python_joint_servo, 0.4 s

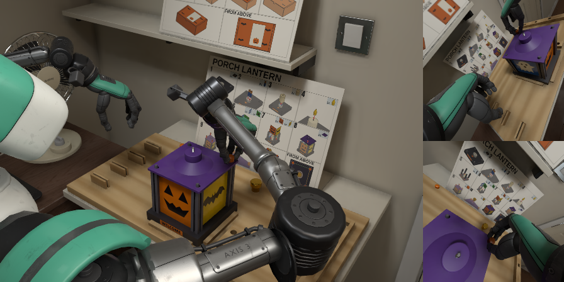R joints 93 32 -76 99 -126 86 -115, 570 -54 1020, 1 1 -100, 100 -1 0, 10, tips 14 33 124, 23 57 125, 5 59 125, -10 43 56, -22 41 51. L joints 120 73 -101 115 94 -60 10, 493 229 1045, 0 1 -100, -84 55 0, 41, tips 15 -19 124, 21 -75 126, 4 -75 125, -13 -75 122, -27 -77 109. Torso joints 241. Base. Camera -119 -508 1556, 69 51 -52, 59 -81 0
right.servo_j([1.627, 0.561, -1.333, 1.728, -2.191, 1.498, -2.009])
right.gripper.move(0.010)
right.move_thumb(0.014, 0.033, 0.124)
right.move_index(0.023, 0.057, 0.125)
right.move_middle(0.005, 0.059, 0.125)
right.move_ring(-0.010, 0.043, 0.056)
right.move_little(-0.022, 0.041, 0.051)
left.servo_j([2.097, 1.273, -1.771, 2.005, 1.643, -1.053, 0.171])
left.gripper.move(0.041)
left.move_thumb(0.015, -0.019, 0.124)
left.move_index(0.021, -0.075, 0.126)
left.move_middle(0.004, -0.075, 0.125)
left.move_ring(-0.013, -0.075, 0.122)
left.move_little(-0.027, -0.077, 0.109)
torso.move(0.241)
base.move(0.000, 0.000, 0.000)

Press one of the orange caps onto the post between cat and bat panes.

right.servo_j([1.638, 0.559, -1.328, 1.726, -2.178, 1.511, -2.015])
right.gripper.move(0.000)
right.move_thumb(0.014, 0.046, 0.120)
right.move_index(0.022, 0.051, 0.123)
right.move_middle(0.005, 0.052, 0.122)
right.move_little(-0.021, 0.041, 0.052)
left.servo_j([2.099, 1.274, -1.770, 2.006, 1.643, -1.054, 0.172])
left.move_thumb(0.015, -0.019, 0.125)
left.move_middle(0.004, -0.074, 0.126)
